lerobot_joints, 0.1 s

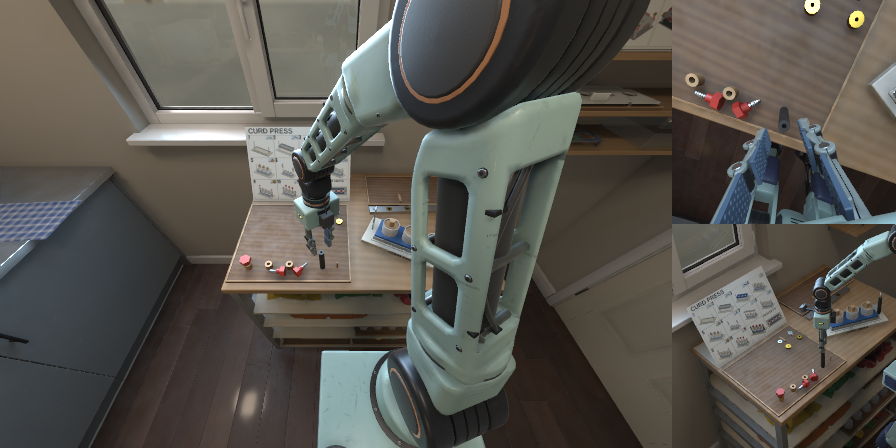R joints -17 17 12 121 -6 42 -4, 385 184 1022, 0 0 -100, 59 -81 0, 40. Torso joints 428. Base. Camera -2 136 1561, 65 0 -76, 1 -100 0
{"j1.pos": -16.6, "j2.pos": 17.4, "j3.pos": 12.3, "j4.pos": 120.6, "j5.pos": -5.5, "j6.pos": 42.4, "j7.pos": -3.7, "grip.pos": 29, "t1.pos": 428.4, "forward.pos": 0.0, "left.pos": 0.0, "turn_left.pos": 0.0}

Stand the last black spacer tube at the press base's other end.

{"j1.pos": -16.9, "j2.pos": 19.1, "j3.pos": 12.0, "j4.pos": 121.0, "j5.pos": -6.1, "j6.pos": 40.4, "j7.pos": -3.3, "grip.pos": 29, "t1.pos": 428.4, "forward.pos": -0.1, "left.pos": 0.0, "turn_left.pos": 0.0}
